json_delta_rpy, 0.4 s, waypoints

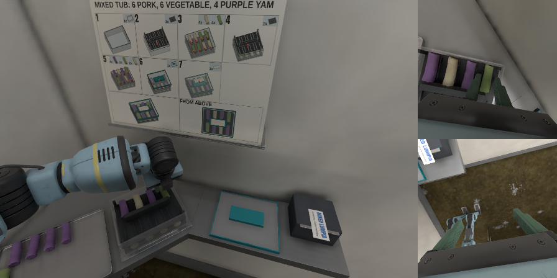R 329 -362 1023, 0 0 -100, 0 -100 0, 110. L 561 278 883, 26 26 -93, 69 -72 0, 28. Base. Head 14 35. Camera 171 21 1385, 80 20 -57, 24 -97 0

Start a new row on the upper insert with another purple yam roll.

{"right": {"position": {"x": -0.2, "y": 0.1, "z": 0.1}}, "left": {"position": {"x": -93.4, "y": 122.5, "z": 23.0}, "rotation": {"roll": -7.5, "pitch": 7.8, "yaw": 1.0}}, "base": {"forward": 0.0, "left": -0.1, "turn_left": 0.0}}
